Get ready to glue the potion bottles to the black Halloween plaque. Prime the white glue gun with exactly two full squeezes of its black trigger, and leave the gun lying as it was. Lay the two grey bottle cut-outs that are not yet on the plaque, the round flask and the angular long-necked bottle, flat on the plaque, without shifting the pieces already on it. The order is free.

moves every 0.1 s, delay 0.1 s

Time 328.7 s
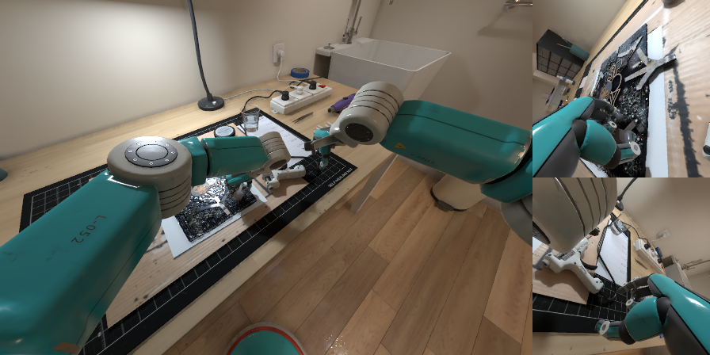C547 R528564323500600500484500599026t510506582i510556583m504529549r494527544l486526539e570531267 L481590322496600500599504487008t511482572i511456573m505471549r493473543l485473538e464540285

L499477495500504500500t499512501i499488500l500501500
L498470492500508500500t499511500i499489500l500501500e488478501
L497469489500513499500l501500500e485470500
L496472486499516498500e483469498
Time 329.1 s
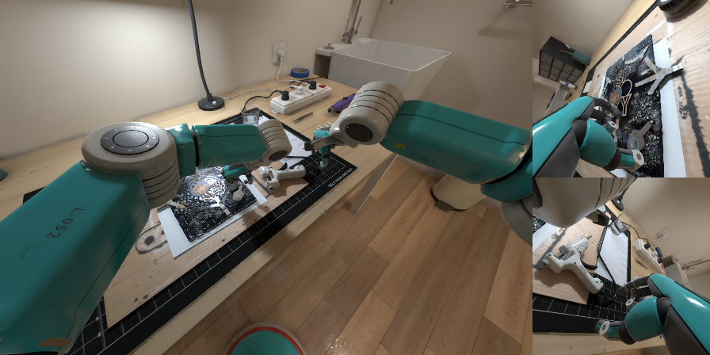C547 R527564323500600500483500599026t510506582i510556583m504529549r494527544l486526539e570531267 L481581321496600501598504481022t510491573i510447573m505471549r493474543l486475539e460534285

L496474485499517498500e481475495
L496477486499516499500e483479494
L497482489499512499500e490483495
L498488493500508499500e493489496
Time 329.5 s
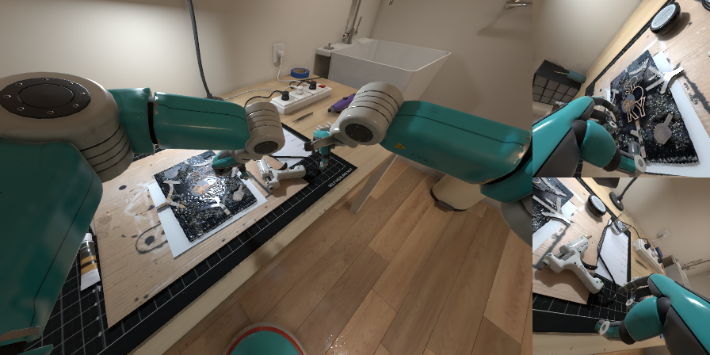C547 R528564323500600500483500599026t510506582i510556583m504529549r494527544l486526539e570531267 L480570315499600500591501458026t510494572i510444573m505471549r493474543l486474539e452522283

L499494496500504500500e498495498
hold
hold
hold
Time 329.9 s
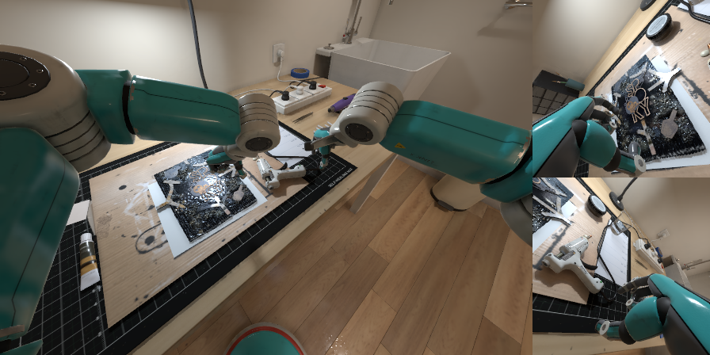C547 R528564323500600500483500599026t510506582i510556583m504529549r494527544l486526539e570531267 L480567314499600500587501451026t510494572i510444573m505471549r493474543l486474539e450518282

hold
hold
L500500499
hold
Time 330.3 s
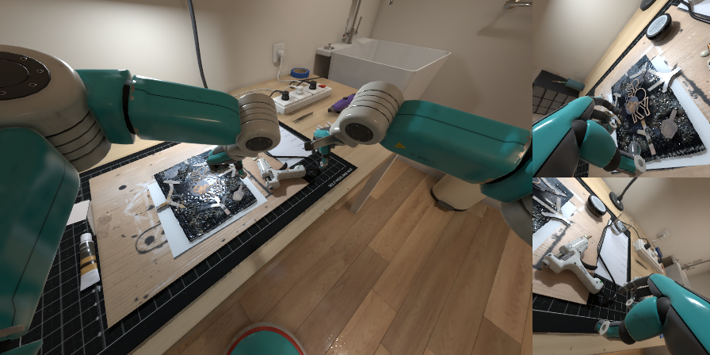C547 R528564323500600500483500599026t510506582i510556583m504529549r494527544l486526539e570531267 L480567314499600500587501451026t510494572i510444573m505471549r493474543l486474539e450518282

hold
hold
hold
hold
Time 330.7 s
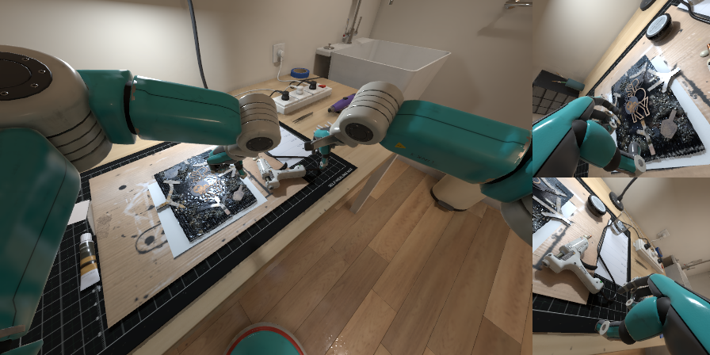C547 R528564323500600500484500599026t510506582i510556583m504529549r494527544l486526539e570531267 L480567314499600500587501451026t510494572i510444573m505471549r493474543l486474539e450518282

done
